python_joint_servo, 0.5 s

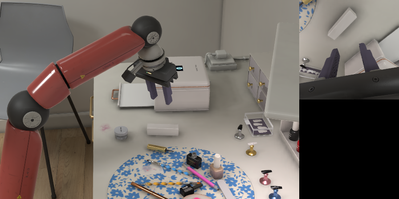R joints 16 9 -12 62 9 96 -27, 487 -174 112, 27 1 -96, -2 100 0, 41. Torso joints 122. Camera -407 -877 752, 67 56 -50, 63 -77 -2
arm.servo_j([0.287, 0.151, -0.204, 1.083, 0.166, 1.671, -0.470])
arm.gripper.move(0.041)
torso.move(0.122)

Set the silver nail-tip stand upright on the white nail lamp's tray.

arm.servo_j([0.544, 0.309, -0.259, 0.966, 0.455, 1.500, -0.756])
